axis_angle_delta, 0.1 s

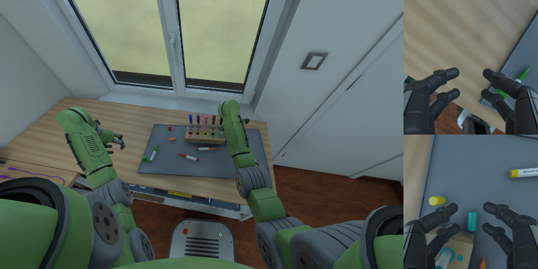R 600 -149 81, 12 -28 -95, -97 -25 -5, 37, tips 19 -26 147, 18 27 147, -18 26 147, -18 -26 146. L 451 472 137, 17 0 -98, 49 -87 9, 35, tips 18 25 147, 18 -25 147, -18 -25 147, -18 25 147. Base. Camera 108 7 738, 60 4 -80, 7 -100 0

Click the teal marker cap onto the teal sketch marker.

right position: -0.1 0.3 -0.3; rotation: 0.91 0.36 -0.19 13.4; gripper: 3.7; thumb: 0.0 0.0 0.0; index: 0.0 0.0 0.0; middle: 0.0 0.0 0.0; ring: 0.0 0.0 0.0
left position: 0.0 0.0 0.0; gripper: 3.5; thumb: 0.0 0.0 0.0; index: 0.0 0.0 0.0; middle: 0.0 -0.1 0.0; ring: 0.0 0.0 0.0
base: 0.0 0.0 0.0
